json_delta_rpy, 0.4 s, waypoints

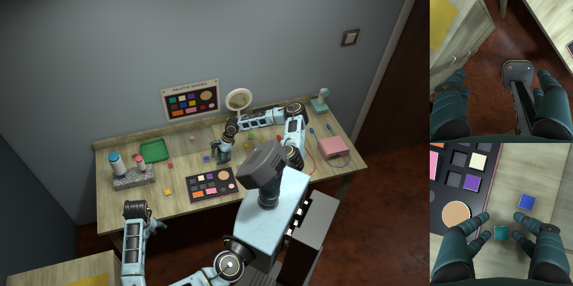R 457 -330 42, 20 34 -92, 86 -50 0, 38, tips 19 -27 131, 19 27 131, -19 27 131, -19 -27 132. L 406 240 248, 0 0 -100, 0 -100 0, 112, tips 19 66 131, 19 -66 131, -19 -66 131, -19 66 131. Base. Camera -125 524 1440, 36 -52 -78, -85 -52 -5

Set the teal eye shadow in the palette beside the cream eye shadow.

{"right": {"position": {"x": 0.2, "y": 0.1, "z": -16.9}, "rotation": {"roll": -0.1, "pitch": -0.2, "yaw": 0.3}, "index": {"index_x": 0.0, "index_y": 0.0, "index_z": 0.7}, "middle": {"middle_x": 0.0, "middle_y": -0.5, "middle_z": -0.3}, "ring": {"ring_x": 0.0, "ring_y": 0.0, "ring_z": 0.1}}, "left": {"position": {"x": 0.1, "y": 0.1, "z": -0.1}, "rotation": {"roll": 0.0, "pitch": -0.1, "yaw": 0.0}}}
